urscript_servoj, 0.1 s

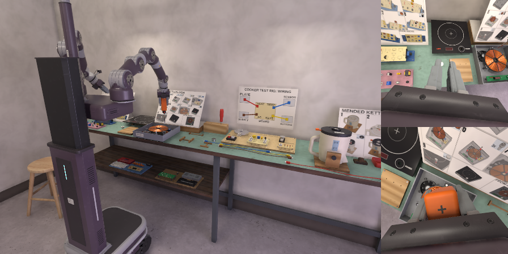R joints -9 62 -3 74 20 29 136, 642 -62 230, 30 21 -93, 59 -80 1, 46. L joints 39 -6 55 99 -87 -33 -133, 451 344 331, 70 -15 -70, -20 -98 1, 16. Torso joints 796. Base. Camera -830 -1042 575, 85 43 -29, 45 -89 -1
servoj([-0.1530, 1.0787, -0.0543, 1.2934, 0.3488, 0.5016, 2.3777]) # right
rq_move(130) # right
servoj([0.6773, -0.0974, 0.9667, 1.7318, -1.5220, -0.5839, -2.3246]) # left
rq_move(212) # left
set_torso([0.796])
set_base([0.000, 0.000, 0.0000])

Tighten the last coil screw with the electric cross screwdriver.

servoj([-0.1160, 0.9222, 0.0226, 1.5051, 0.4761, 0.3966, 2.2065]) # right
rq_move(157) # right
servoj([0.6762, -0.0957, 0.9686, 1.7296, -1.5195, -0.5827, -2.3260]) # left
set_base([0.000, 0.000, 0.0001])
